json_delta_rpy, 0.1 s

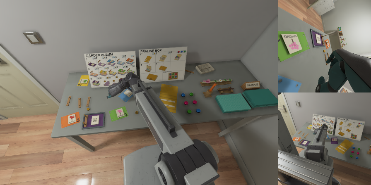R 565 284 95, 43 25 -87, -47 88 3, 27, tips 16 16 107, 16 79 106, 6 36 87, -8 32 78, -18 33 70. Base. Camera 25 163 864, 57 -7 -82, -12 -99 0

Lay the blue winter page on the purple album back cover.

{"arm": {"position": {"x": 10.0, "y": -18.9, "z": -7.5}, "rotation": {"roll": -3.1, "pitch": 3.6, "yaw": 2.1}}}
